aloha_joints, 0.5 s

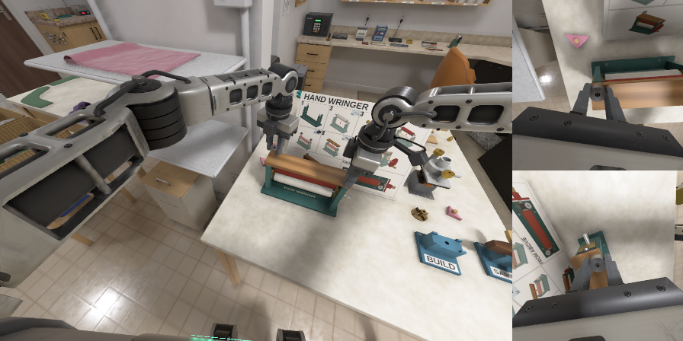R joints 107 48 -120 104 -83 70 167, 440 -228 173, 0 0 -100, -91 42 0, 25. L joints 86 -5 -93 43 90 -85 -167, 553 -23 173, 0 0 -100, -58 -82 0, 26. Torso joints 472. Base. Head 4 48. Camera 119 6 544, 67 5 -74, 7 -100 0
[1.506, -0.087, -1.630, 0.745, 1.564, -1.483, -2.921, 0.24, 1.860, 0.834, -2.099, 1.818, -1.454, 1.222, 2.913, 0.23, 0.472, 0.000, 0.000, 0.000, 0.071, 0.837]

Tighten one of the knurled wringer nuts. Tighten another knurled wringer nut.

[1.502, -0.090, -1.635, 0.737, 1.565, -1.479, -2.394, 0.37, 1.834, 0.841, -2.074, 1.816, -1.468, 1.232, 2.374, 0.34, 0.475, 0.000, 0.000, 0.000, 0.071, 0.837]
